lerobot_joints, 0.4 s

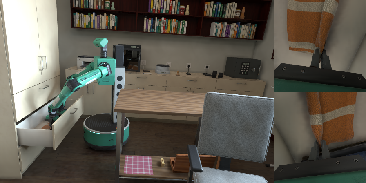R joints 60 -8 -107 57 61 -65 9, 541 126 48, 12 -5 -99, 93 -35 13, 9. L joints 74 37 -124 77 79 -38 -59, 606 292 51, 12 -5 -99, -93 34 -13, 7. Torso joints 409. Base. Camera 398 2090 909, -34 -90 -26, -94 33 6
{"right_j1.pos": 59.8, "right_j2.pos": -7.7, "right_j3.pos": -107.5, "right_j4.pos": 57.2, "right_j5.pos": 61.4, "right_j6.pos": -65.4, "right_j7.pos": 8.6, "right_grip.pos": 8, "left_j1.pos": 74.0, "left_j2.pos": 36.6, "left_j3.pos": -124.5, "left_j4.pos": 76.9, "left_j5.pos": 79.4, "left_j6.pos": -37.6, "left_j7.pos": -59.3, "left_grip.pos": 7, "t1.pos": 409.5, "forward.pos": 0.0, "left.pos": 0.0, "turn_left.pos": 0.0}

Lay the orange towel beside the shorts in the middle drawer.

{"right_j1.pos": 56.8, "right_j2.pos": -8.3, "right_j3.pos": -104.3, "right_j4.pos": 52.4, "right_j5.pos": 67.1, "right_j6.pos": -64.3, "right_j7.pos": 0.9, "right_grip.pos": 6, "left_j1.pos": 71.8, "left_j2.pos": 34.0, "left_j3.pos": -123.8, "left_j4.pos": 72.0, "left_j5.pos": 86.6, "left_j6.pos": -43.5, "left_j7.pos": -65.7, "left_grip.pos": 5, "t1.pos": 409.6, "forward.pos": 0.1, "left.pos": -0.1, "turn_left.pos": 0.0}
